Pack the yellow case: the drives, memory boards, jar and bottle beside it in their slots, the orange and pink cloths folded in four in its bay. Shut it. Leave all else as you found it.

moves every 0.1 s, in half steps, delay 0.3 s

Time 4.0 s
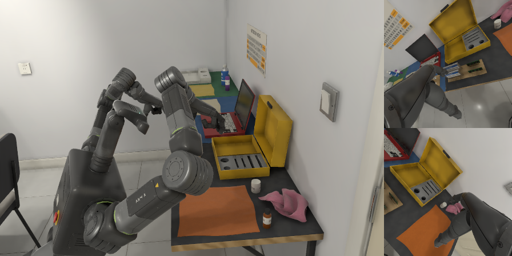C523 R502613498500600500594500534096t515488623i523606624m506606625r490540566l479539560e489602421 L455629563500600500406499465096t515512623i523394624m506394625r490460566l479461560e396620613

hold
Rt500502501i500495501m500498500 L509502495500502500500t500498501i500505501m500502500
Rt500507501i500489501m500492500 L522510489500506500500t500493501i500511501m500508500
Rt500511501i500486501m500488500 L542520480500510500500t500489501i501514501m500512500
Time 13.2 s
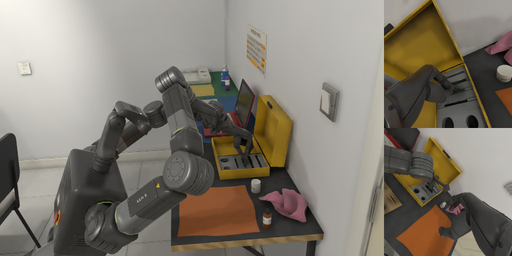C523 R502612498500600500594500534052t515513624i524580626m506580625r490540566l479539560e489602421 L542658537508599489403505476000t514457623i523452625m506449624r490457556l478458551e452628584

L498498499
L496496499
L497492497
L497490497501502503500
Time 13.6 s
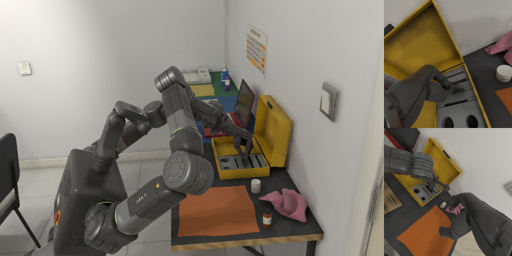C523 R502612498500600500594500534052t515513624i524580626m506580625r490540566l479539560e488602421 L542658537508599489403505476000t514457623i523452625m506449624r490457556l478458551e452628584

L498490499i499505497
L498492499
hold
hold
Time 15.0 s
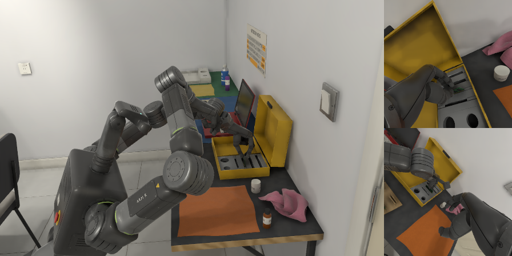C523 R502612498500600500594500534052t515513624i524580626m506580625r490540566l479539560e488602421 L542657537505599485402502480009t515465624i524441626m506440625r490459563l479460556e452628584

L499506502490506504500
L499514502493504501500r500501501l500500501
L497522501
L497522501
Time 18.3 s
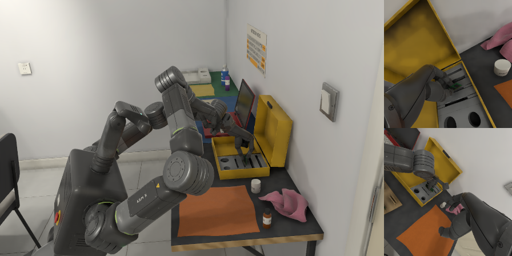C523 R502612498500600500594500534052t515513624i524580626m506580625r490540566l479539560e488602421 L542660538500599489401499483000t515459625i524446625m506446626r491459558l479460552e453629583

hold
L496498500
hold
hold
hold
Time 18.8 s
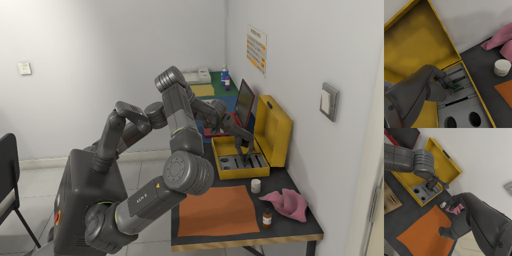C523 R502612498500600500594500534052t515513624i524580626m506580625r490540566l479539560e488602421 L542660538500599489401499483000t515459625i524446625m506446626r490458556l478458551e453629583

L498498499503502499500
L496498499505510498500
L493498497510516497500
L492500499509514499500
L494502498509506499500
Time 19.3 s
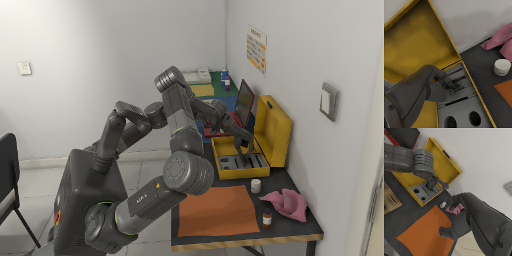C523 R502612498500600500594500534052t515513624i524580626m506580625r490540566l479539560e488602421 L542660538501599489401499483000t515459625i524446625m506446626r490458556l478458551e453629583

L499506497509500499500
L500508496511500500500
L498510495513500501500
L498508495515500500500t501487495i499506498m500508496r500499500
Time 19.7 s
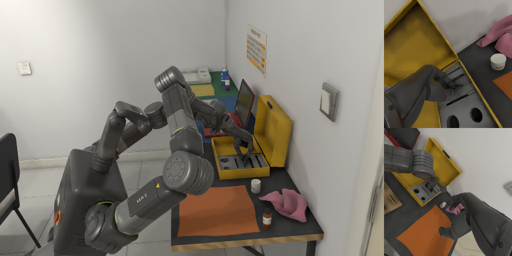C523 R502612498500600500594500534052t515513624i524580626m506580625r490540566l479539560e488602421 L541660538501600495400501492000t515459625i524446625m506446626r490458556l478458551e453629584

L498502495t501494498i499502499m500503498
L497496497506500500500t500501500i500499500m500499500r500501500
Lt500501500r500501500
L497494501t500501500i500498500m500498500
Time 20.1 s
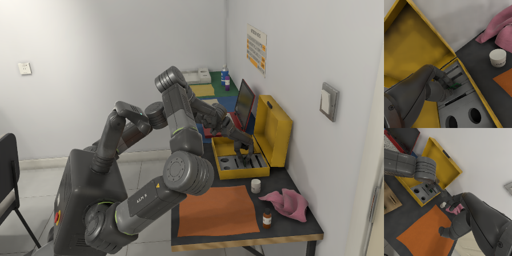C523 R502612498500600500594500534052t515513624i524580626m506580625r490540566l479539560e488602421 L541662537501600504400501492000t515460625i524446625m506446626r490458556l478458551e454628581

Lt500502500i500498500m500498500
L498496499t500505500i500495500m499496500
Lt500506500i500494501m500495500r500502503l500501501
Li500496500r500501506l501502505
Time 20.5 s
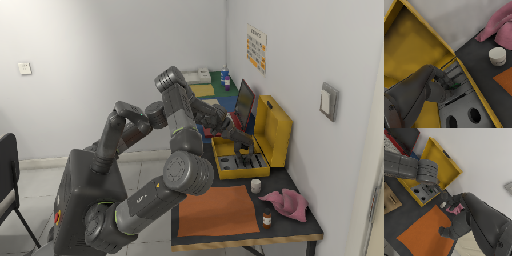C523 R502612498500600500594500534052t515513624i524580626m506580625r490540566l479539560e488602421 L541662537500600507400501492003t515462625i524444625m506444626r490458556l478458551e454627580

Li500499500m501498499l500502504
L498492499r500500503l500500504
L498482499r500500502l500501504
L493476495r500500502l501501504
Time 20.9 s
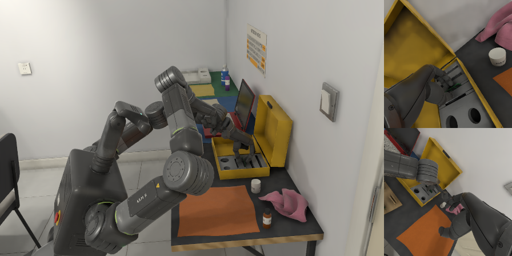C523 R502612498500600500594500534052t515513624i524580626m506580625r490540566l479539560e488602421 L541662537500600506400501492014t515467625i524439625m506439626r490460559l478459552e455627580

L489476489r500500502
L484484485r500500502
L484492487r500500502
L489502491
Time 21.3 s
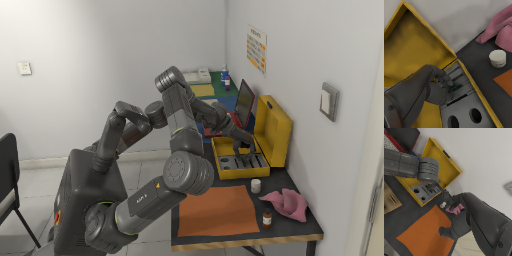C523 R502612498500600500594500534052t515513624i524580626m506580625r490540566l479539560e488602421 L541660537501600506400501492014t515468625i524439625m507438625r490460563l479461558e454626580

L494506498
L496508499
L497506501e499502502
Le501498498
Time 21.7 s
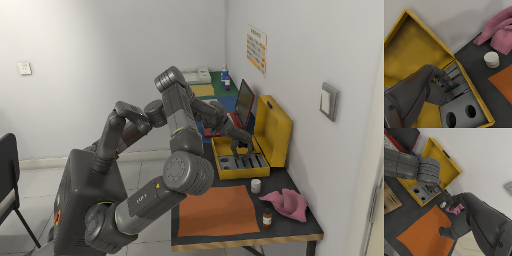C523 R502612498500600500594500534052t515513624i524580626m506580625r490540566l479539560e488602421 L538658534501600506400501492014t515468625i524439625m507438625r490460566l479461559e454625580

L497500501
hold
hold
L498494499i500499501
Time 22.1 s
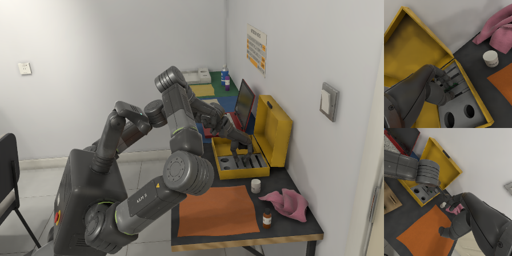C523 R502612498500600500594500534052t515513624i524580626m506580625r490540566l479539560e488602421 L538660534501600506400501492014t515468625i524439625m507438625r490460566l479461559e454625580

L497488501
L488478502
L476472506498500499500t500502500i500498500m500498501
L452474511498502499500t500504500i500497500m500496501
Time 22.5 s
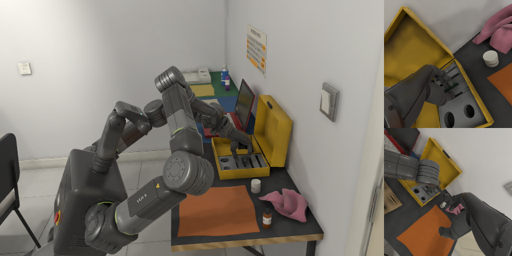C523 R502612498500600500594500534052t515513624i524580626m506580625r490540566l479539560e488602421 L538659534500600506400501492015t515468625i524438626m507438625r490460566l479461559e454625580

L430482519497502501500m500497500
L406490525497504501500e446496564
L391496529496506500500e435498571
L380498531496506500500
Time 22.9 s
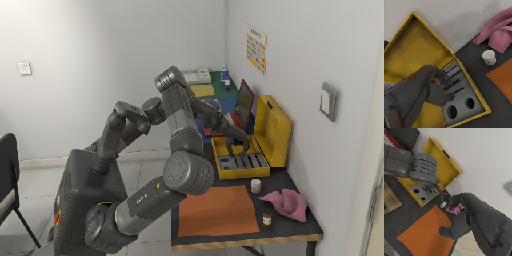C523 R502612498500600500594500534052t515513624i524580626m506580625r490540566l479539560e488602421 L532655535501600506400501492020t515470625i524436626m507436626r490460566l479461559e451623582

L375498532495506502500
L382496530
L390498527497504503500e424512556
L398504524497504503500e427514548
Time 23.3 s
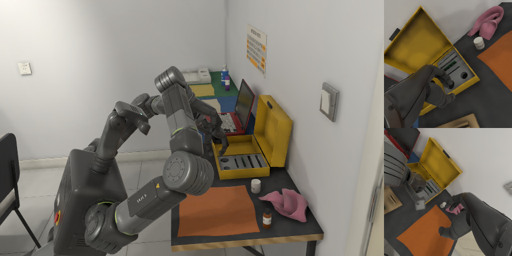C523 R502612498500600500594500534052t515513624i524580626m506580625r490540566l479539560e488602421 L511655541501600503400501496022t515472625i524435626m507435625r490460566l479461559e438623596

L412510521497504501500e434518540
L436516515499504502500e454520529
L462512508e472512517
L484506502499502502500
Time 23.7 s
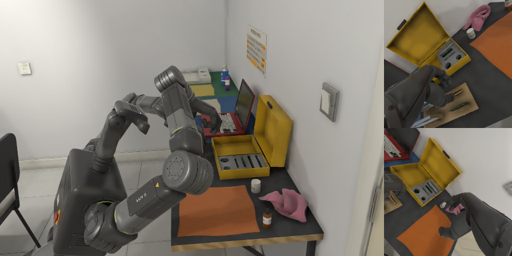C523 R501612498500600500594500534052t515513624i524580626m506580625r490540566l479539560e488602421 L490655546501600500400501498022t515472625i524435626m507435625r490460566l479461559e423625608

hold
L498498499
hold
hold
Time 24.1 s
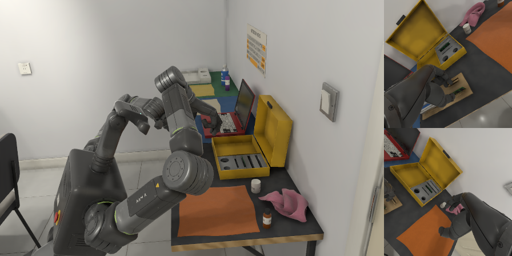C523 R502612498500600500594500534052t515513624i524580626m506580625r490540566l479539560e489602421 L483658548500600500400500500022t515472625i524435626m507435625r490460566l479461559e416628612

L499504497
L498512499
L498526499500502500500
L497534501500504500500
L496532499
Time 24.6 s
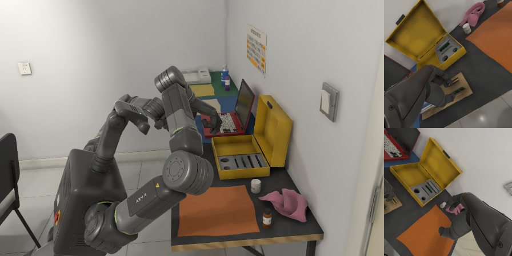C523 R501612498500600500594500534052t515513624i524580626m506580625r490540566l479539560e488602421 L483658548500600500400500500022t515472625i524435626m507435625r490460566l479461559e415628612

L498520499
L498508499
hold
hold
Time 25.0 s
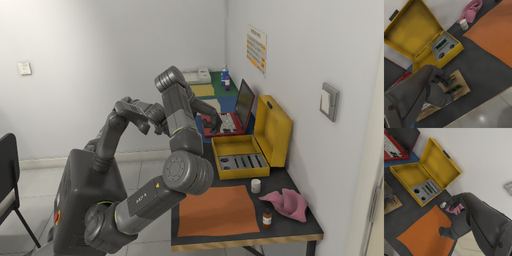C523 R502612498500600500594500534052t515513624i524580626m506580625r490540566l479539560e488602421 L483665548500600500400500502022t515472625i524435626m507435625r490460566l479461559e415631613

Lt500495499i500505499m500503500
Lt500493499i500507499m500505500
Lt500494500m500505500
Lt500496500i500504500m500505500
L499498497502502501500t500497500i500504500m500505500
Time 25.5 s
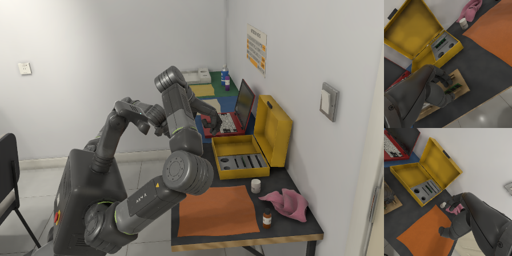C523 R501612498500600500594500534052t515513624i524580626m506580625r490540566l479539560e488602421 L483665548500600500400500502020t515471625i524436626m507436625r490460566l479461559e415632613

Lt500496500i500504500m500505500
L499498497500500500500t500496500i500505500m500505500
Lt500496500i500504500m500505500
Lt500498499i499501499m500501499
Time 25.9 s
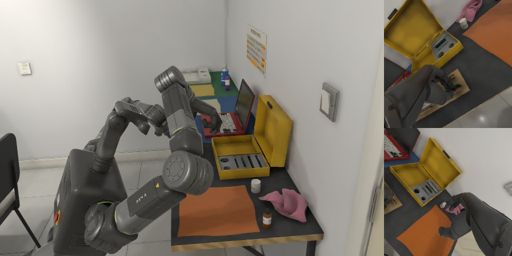C523 R501612498500600500594500534052t515513624i524580626m506580625r490540566l479539560e488602421 L483665548500600500400500502007t515464624i524443625m507442625r490460566l479461559e415632613

L498498499t501492497i499502499m499502498r500500499l500500499
Lt502487495i499504498m499505497r500500497l500500497
Lt502486495i499506498m499506497l501500497
L498496499i498507497r500500497
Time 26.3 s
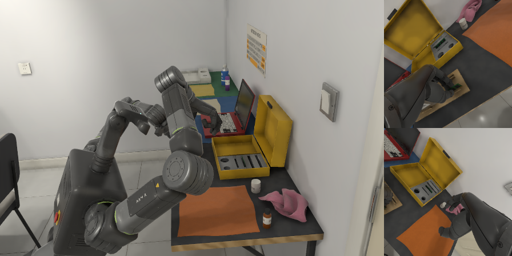C523 R501612498500600500594500534052t515513624i524580626m506580625r490540566l479539560e488602421 L483665548500600500400500502001t515463625i524447625m507446626r490460566l479461559e415632613

L498492499m500506497r500500497l501499498
L498484499l500500498
L499474497r500500497l500500498
L500464496t501488496m499506497l500500498
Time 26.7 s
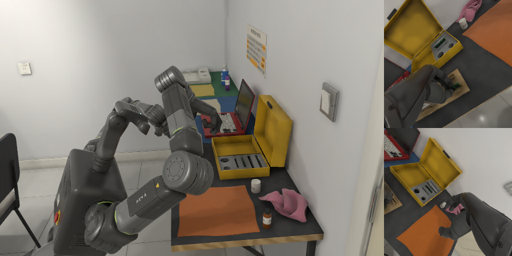C523 R501612498500600500594500534052t515513624i524580626m506580625r490540566l479539560e488602421 L483665548500600500400500502000t515460624i524446625m506446625r490460563l479461556e415632613

L509458495r500499497l500499498
L519454495
L541460489497498501500e529478482
L562470484496496500500r499499499l500499499e543480474
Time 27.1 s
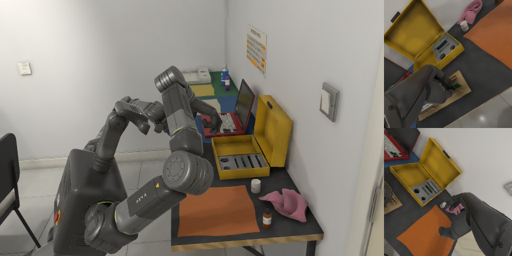C523 R501612498500600500594500534052t515513624i524580626m506580625r490540566l479539560e488602421 L483661548500600500400500502000t515460624i523446625m507446625r491460559l479461554e415630613

L581484481496496500500e558488467
L591494478496496499500e564496465
L591498478494496498500r500499499l500499499e562500463
L588500479494496498500e559500461
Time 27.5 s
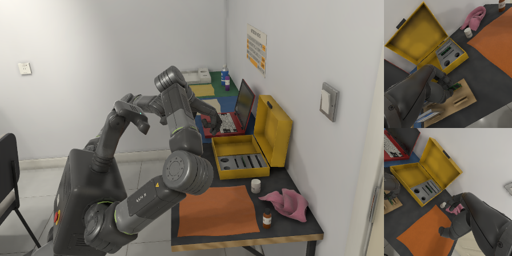C523 R501612498500600500594500534052t515513624i524580626m506580625r490540566l479539560e488602421 L490654546499600498400499501000t515460624i523446625m506446625r490459557l479460552e421626609

L592500481494496498500
L593498479494498498500
L589500478494498500500
L588502479496496499500
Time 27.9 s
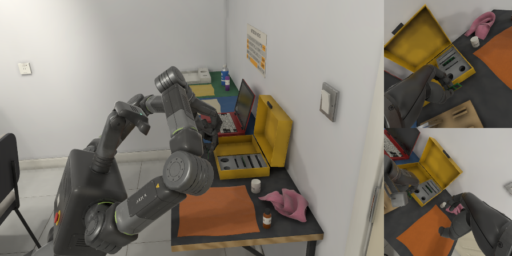C523 R502613498500600500594501534052t515513624i524580626m506580625r490540566l479539560e489603422 L509654542499600495400499498000t515460624i523446625m506446625r490458556l478458551e433625602

L574502482496496499500
L553506487
L529506492
L510506497499498497500
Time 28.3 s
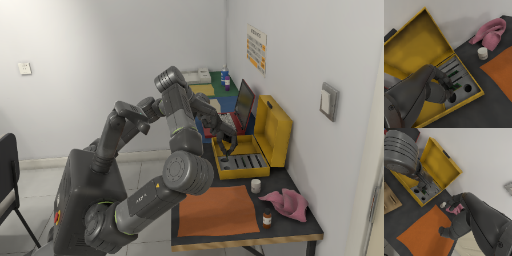C523 R502612498500600500594500534052t515513624i524580626m506580625r490540566l479539560e488602421 L527654538499600491400499497000t515460624i523446625m506446625r490458556l478458551e445626592

L500506500
L497504501
hold
hold
